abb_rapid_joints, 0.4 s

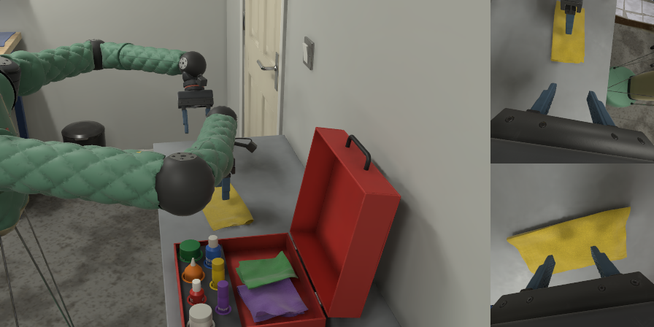R joints 92 29 -99 108 -91 81 -109, 704 8 54, -1 0 -100, 13 -99 0, 69. L joints 74 66 -71 120 106 -71 -40, 659 248 144, 0 -53 -85, -100 0 0, 59. Torso joints 601. Base. Camera 532 -1376 831, 15 88 -45, 99 -17 1
T_ROB_R: MoveAbsJ [92.1,28.8,-99.3,107.5,-90.9,81.4,-109.0], vmax, fine, tool0;
T_ROB_R: g_MoveTo 68.7;
T_ROB_L: MoveAbsJ [73.5,66.4,-70.9,119.7,105.9,-71.1,-40.2], vmax, fine, tool0;
T_ROB_L: g_MoveTo 58.8;
Set_torso [601.4];
Set_base [0.0,0.0,0.0];

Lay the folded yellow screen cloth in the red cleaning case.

T_ROB_R: MoveAbsJ [90.6,28.7,-100.3,107.5,-93.1,80.1,-109.0], vmax, fine, tool0;
Set_base [0.0,-0.1,0.0];
